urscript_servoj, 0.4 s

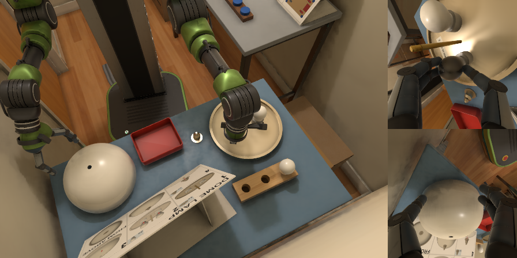R joints 0 -5 107 -11 -61 -143, 520 -212 82, 13 20 -97, -86 51 -1, 99, tips 0 -59 146, 12 58 147, -12 58 147. L joints 11 23 74 3 -92 149, 531 345 85, -53 19 -82, 77 -28 -57, 38, tips 0 28 144, 12 -27 146, -12 -28 147. Torso joints 659. Base. Camera 933 168 868, -46 5 -89, 20 98 -5
servoj([0.0009, -0.0833, 1.8673, -0.2003, -1.0689, -2.4932]) # right
rq_move(54) # right
set_thumb([0.000, -0.059, 0.146]) # right
set_index([0.012, 0.058, 0.147]) # right
set_middle([-0.012, 0.058, 0.147]) # right
servoj([0.1921, 0.3932, 1.2910, 0.0490, -1.6015, 2.6040]) # left
rq_move(178) # left
set_thumb([0.000, 0.028, 0.144]) # left
set_index([0.012, -0.027, 0.146]) # left
set_middle([-0.012, -0.028, 0.147]) # left
set_torso([0.659])
set_base([0.000, 0.000, 0.0000])

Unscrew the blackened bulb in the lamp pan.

rq_move(55) # right
servoj([0.1683, 0.3649, 1.3347, 0.0626, -1.6282, 2.4201]) # left
rq_move(164) # left
set_thumb([0.000, 0.032, 0.145]) # left
set_index([0.012, -0.032, 0.147]) # left
set_middle([-0.012, -0.032, 0.147]) # left
set_base([0.000, 0.000, 0.0001])
